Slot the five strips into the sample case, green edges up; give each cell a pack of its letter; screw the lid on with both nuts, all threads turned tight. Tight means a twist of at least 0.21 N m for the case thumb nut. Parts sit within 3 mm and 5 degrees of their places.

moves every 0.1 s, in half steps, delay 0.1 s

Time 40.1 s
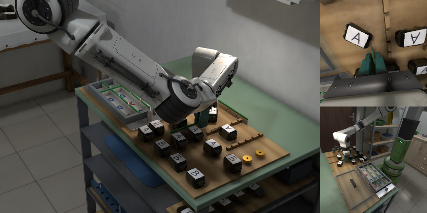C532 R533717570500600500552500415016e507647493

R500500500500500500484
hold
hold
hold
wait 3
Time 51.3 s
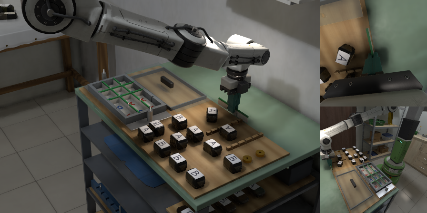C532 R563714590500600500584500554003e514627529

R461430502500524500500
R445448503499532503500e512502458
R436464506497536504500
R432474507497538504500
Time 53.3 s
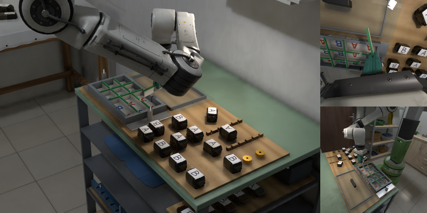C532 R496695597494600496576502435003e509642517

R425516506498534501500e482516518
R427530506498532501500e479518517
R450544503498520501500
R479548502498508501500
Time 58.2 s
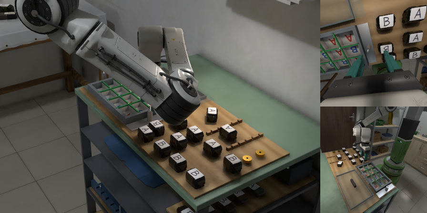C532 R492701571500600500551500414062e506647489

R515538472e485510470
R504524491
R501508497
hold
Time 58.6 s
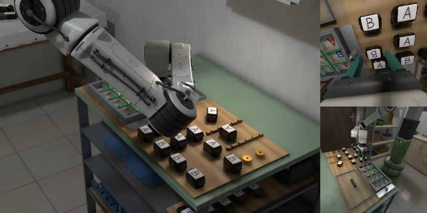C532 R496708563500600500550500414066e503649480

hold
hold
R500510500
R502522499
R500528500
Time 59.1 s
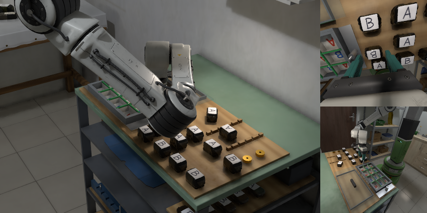C532 R496709563500600500550500414066e503649480

R500526500
R500516500
hold
hold
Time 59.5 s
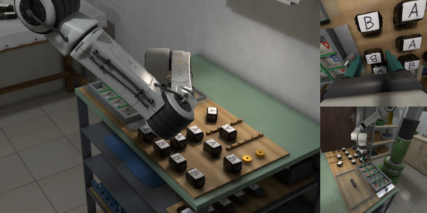C532 R496714563500600500550500413066e502650480

R500500500500500500485
hold
hold
hold
hold
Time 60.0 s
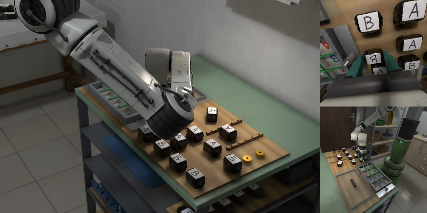C532 R496714563500600500550500413053e502650480

hold
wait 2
R500476500
R500450500
R497424504
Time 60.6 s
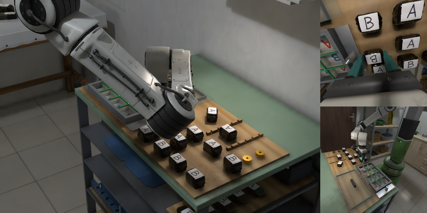C532 R496711563500600500550500413053e503650480

R491412513e522480522
R474426542e532474555
R457454571e534470590
R447478590498498501500
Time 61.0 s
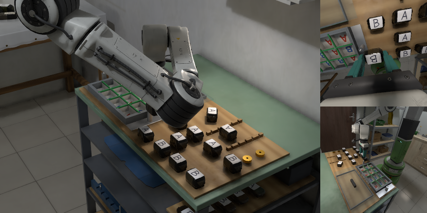C532 R493695569500600500550500414053e508645485

R444492593500498500500
R444498593500498500500
R444500593
R444500593502498499500
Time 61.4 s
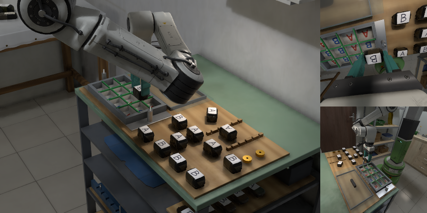C532 R482693589500600499551499414053e510643509

R444500593
R444500593503498501500
R444500593
R446500592500498500500
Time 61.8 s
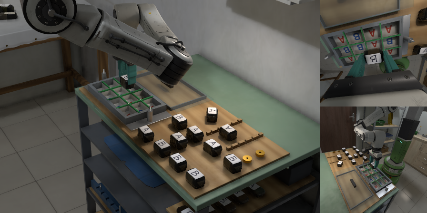C532 R470694608500600499552500415053e505641531

R447506594e447486591
R448520589502498499500
R453534580
R470544556502498499500
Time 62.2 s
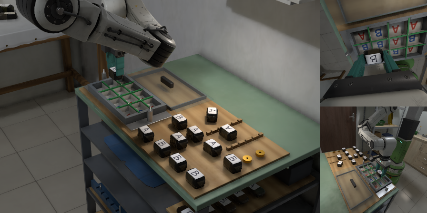C532 R459696627500600499553499415053e494638550

R486544530
R496530511
hold
hold
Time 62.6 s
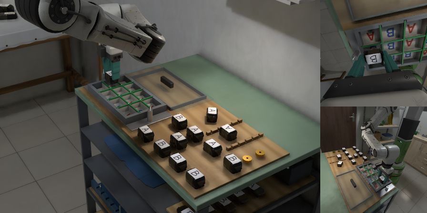C532 R455704633500600499554499416053e487638557

hold
hold
R502506499
R502512499
R500516500
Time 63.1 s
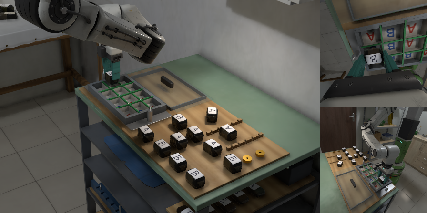C532 R456704633500600500554500416053e487638557

R498520501
R500524500
R502526499
R500518500
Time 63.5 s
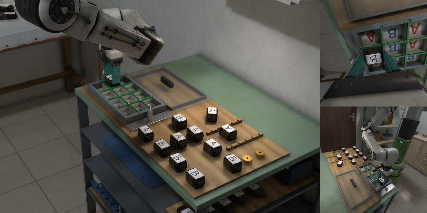C532 R456709633500600499554499416053e486640557

R500510500500500500503
hold
hold
hold
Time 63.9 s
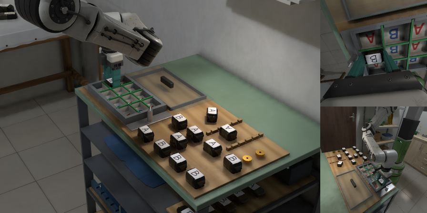C532 R456711633500600500554500416053e485641557

hold
hold
R499478498
R503456492500498500493
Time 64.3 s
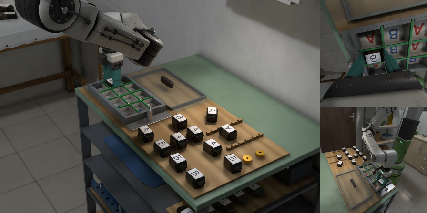C532 R456711633500600500554500416056e485641557

R512444471500488500500
R523450448500476500500
R528466435500468500500
R527482433500464500500
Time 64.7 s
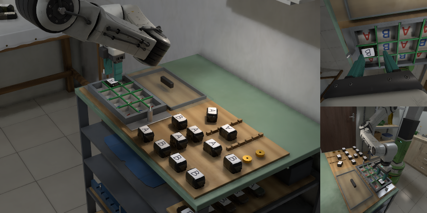C532 R458701628500600500561500421049e492639552

R527492433498462501500e538510443
R528496435498462501500
R527500433498462501500
R527500433498464501500
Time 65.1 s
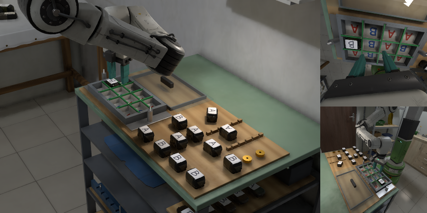C532 R464699614500600500580500440049e501640539

R528500435498464501500
R528500435499462498500
R528500435500462500500
R528500435500464500500
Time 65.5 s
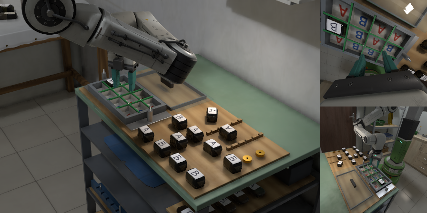C532 R469699600500600500593500464049e508639526

R529498434498464501500
R527498433498462501500
R527500433500462500500e520484434
R528500435500464500500
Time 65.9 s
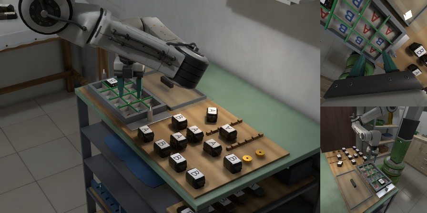C532 R475699586500600500600500490049e514635513

R528500435498464501500
R528500435498462501500
R528502435500462500500
R528506435500464500500
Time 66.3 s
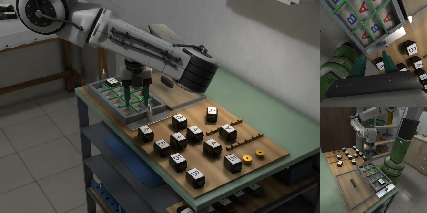C532 R481699572500600500598500518049e518630498

R528516435500464500500
R527526437500468500500e499482436
R520536454500478500500
R510538475500490500500
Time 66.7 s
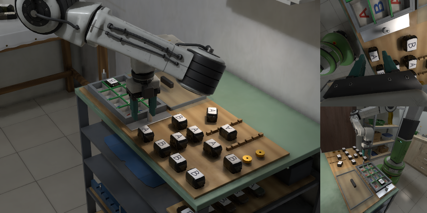C532 R486703558500600501591500542049e520624484

R504524489
hold
hold
hold
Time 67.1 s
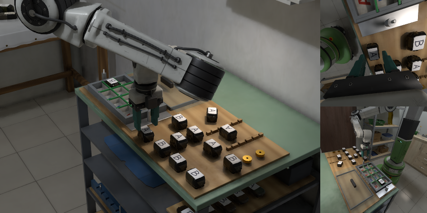C532 R488708554500600501589500546049e519625481

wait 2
R498512501500498500500
R498524501
R498526501
R500522500
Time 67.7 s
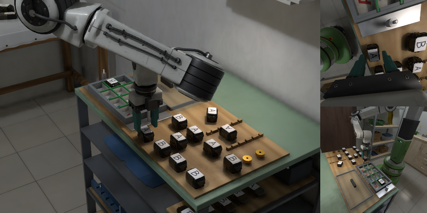C532 R488710555500600501588500547049e518626482

R500514500
hold
hold
R500500500500500500486
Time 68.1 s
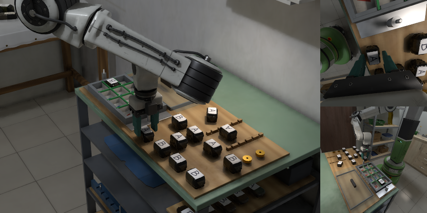C532 R488713555500600501588500547049e518628482

hold
hold
hold
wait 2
R500498500499500498497
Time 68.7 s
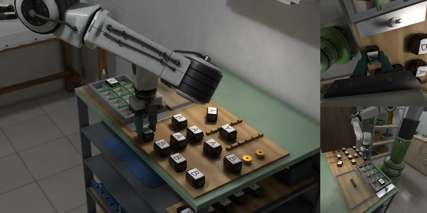C532 R488713555500600501588500547037e518628482

hold
R498498501500500500500
hold
R500500500
hold
R500486500
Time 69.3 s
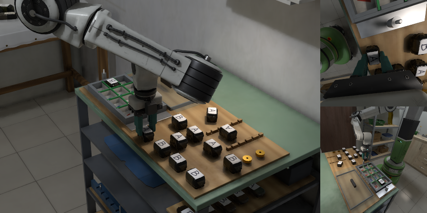C532 R488713555500600500588500547036e518628482

R498462501
R497444508500508500500
R495440521500522500500e504494509
R492448529500534500500
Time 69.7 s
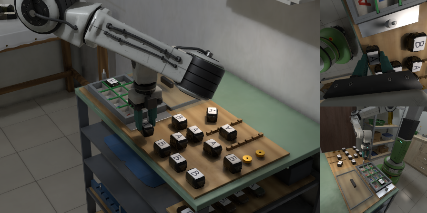C532 R487707555500600500589500545036e519625482

R490462530498538501500
R491474531498540501500
R492480533500540500500
R490484534500538500500
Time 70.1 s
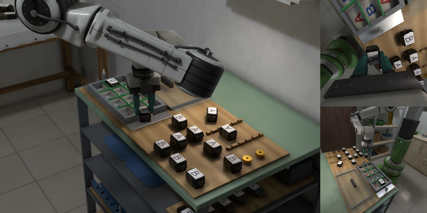C532 R486698562500600500598500520036e519627487

R490486534500538500500
R489490537500540500500
R489490537502540499500
R489492537502538499500e487526531
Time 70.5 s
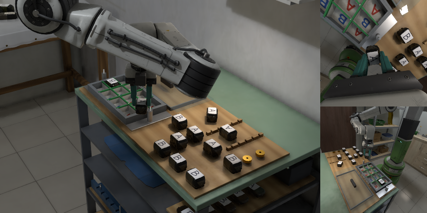C532 R484695569500600500600500492036e518631494

R491492536499538498500
R489494537500538500500
R490494538500538500500
R489496537500540500500
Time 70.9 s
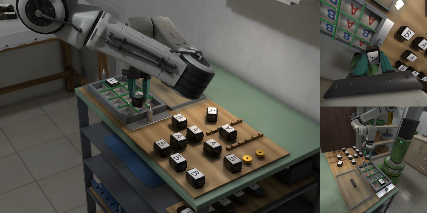C532 R482694577500600500593500464036e515635501

R490498538500540500500
R489498537500538500500
R490498538502538499500
R489498537502538499500
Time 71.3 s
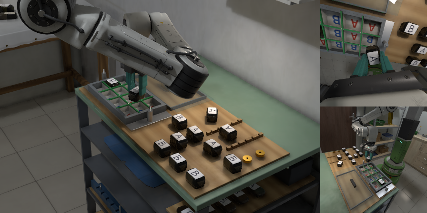C532 R480693585500600500579500439036e513639509

R489498537500540500500
R490498538500540500500
R489500537500538500500e478518536
R489500537500538500500
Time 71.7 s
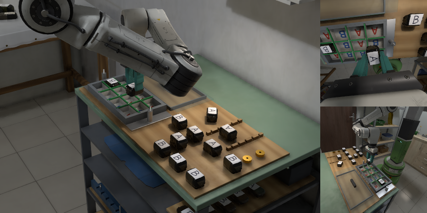C532 R478693593500600500558500419036e509642517

R489500537500540500500
R492498529501530497500e495494530
R496498513502514499500e501490515
R500498504500504500500
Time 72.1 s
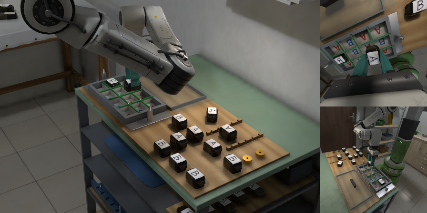C532 R476693600500600500535500406036e506644524

R500500500
hold
R498498501500502500500
R496498515500516500500
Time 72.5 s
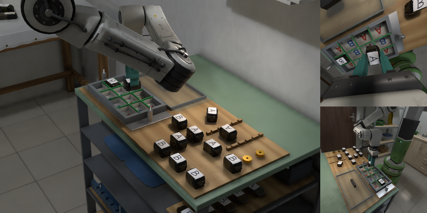C532 R476693601500600500533500406036e506643524

R493500530500530500500
R489500537500538500500
R489498537502540499500
R489498537502540499500
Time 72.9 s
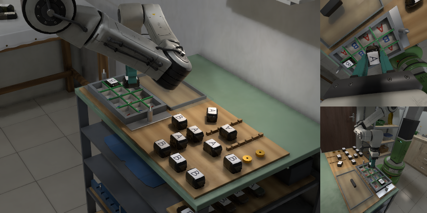C532 R475693606500600499516499401036e504643529

R489500537500538500500
R489500537500538500500
R490500538500538500500
R490500538500540500500
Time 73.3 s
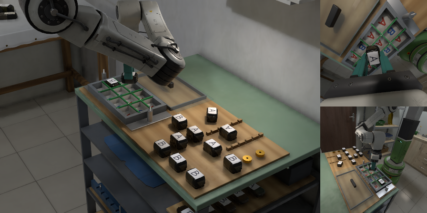C532 R473693614500600500487500401036e500644536

R489498537502540499500
R489498537502538499500
R489498537500538500500
R490500538500538500500
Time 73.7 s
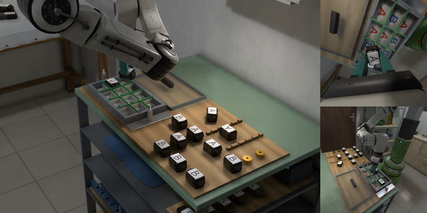C532 R471693622500600500459500409036e495644543

R490500538502540499500
R489502537502540499500
R489506537500538500500
R488510539500538500500
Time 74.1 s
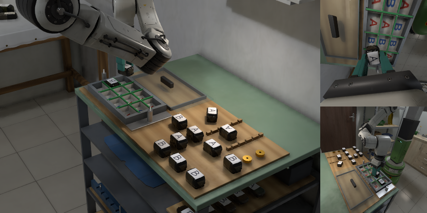C532 R468693630500600500435500424036e491642550

R489516541502538499500
R491530536502528499500
R493538526500516500500
R496528513500508500500
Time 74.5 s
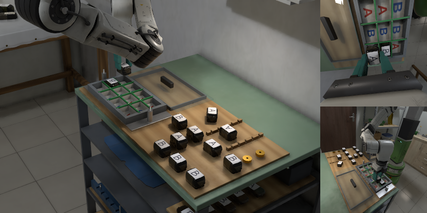C532 R466697638500600500418500443036e485641557

hold
hold
hold
hold
R500506500
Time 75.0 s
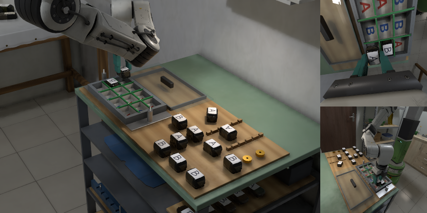C532 R466701640500600500416500446036e483641558

R498516501
R499528503
R501536502
R503536501
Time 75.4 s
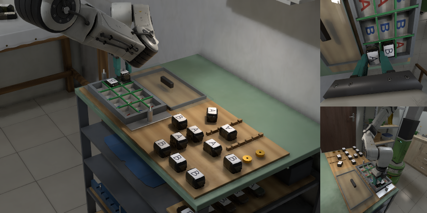C532 R466705640500600500416500446036e482642559

R502530499
R499518498
R497510499500500500503
hold
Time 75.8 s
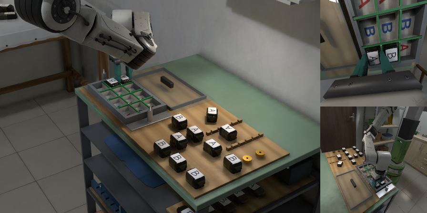C532 R466711640500600500416500446036e480643559

hold
hold
hold
hold
hold
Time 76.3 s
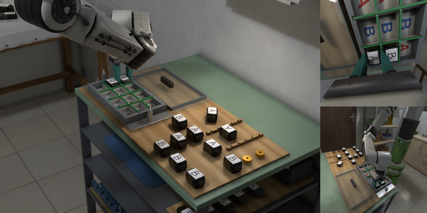C532 R466711640500600500416500446039e480643559

R501476497
R504454491500500500510
R520442463
R534448434e545526435
